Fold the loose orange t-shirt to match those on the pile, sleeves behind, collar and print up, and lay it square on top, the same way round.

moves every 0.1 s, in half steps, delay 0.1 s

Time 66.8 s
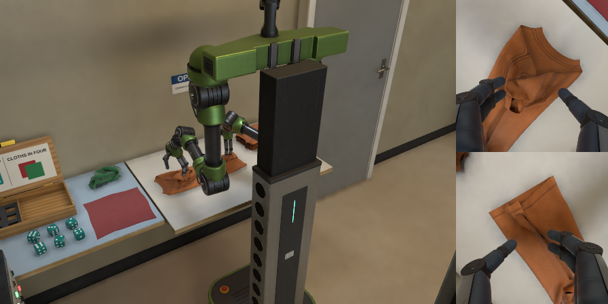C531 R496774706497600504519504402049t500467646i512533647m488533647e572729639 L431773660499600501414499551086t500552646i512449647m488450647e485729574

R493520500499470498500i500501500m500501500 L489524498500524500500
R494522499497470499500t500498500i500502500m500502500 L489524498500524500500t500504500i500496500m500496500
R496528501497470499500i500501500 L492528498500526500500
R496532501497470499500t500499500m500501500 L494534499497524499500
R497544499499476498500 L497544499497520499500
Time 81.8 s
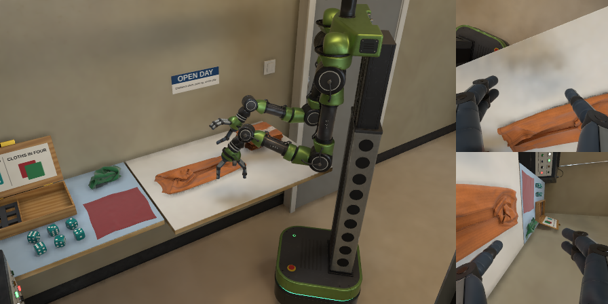C531 R482742697414531460475405482095t500443645i512555647m488555647e609729724 L501766637500600500401500489108t500563646i512438647m488438647e600730617

R488504552436574474500
R495512552436574471500
R503518549438572470500
R509524545441570468500
R517528539442568465500
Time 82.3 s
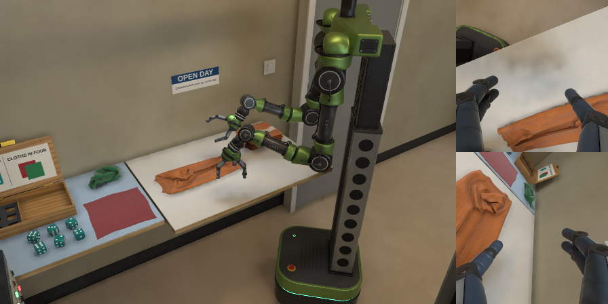C531 R478744709408539497464419545095t500443645i512555647m488555647e607729725 L501766637500600500401500489108t500563646i512438647m488438647e600730617

R521532534443568464500
R526536531445566463500
R528538527449564462500
R532538524452564463500
R533536523455562463500
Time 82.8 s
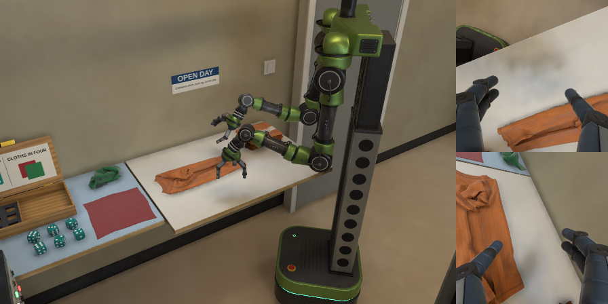C531 R483752717427566518482456588095t500443645i512555647m488555647e604728725 L501766637500600500401500489108t500563646i512438647m488438647e600730617

R534536520458560464500
R534534520461558464500
R531532520464556466500
R529530517467554467500
R526528516470552470500
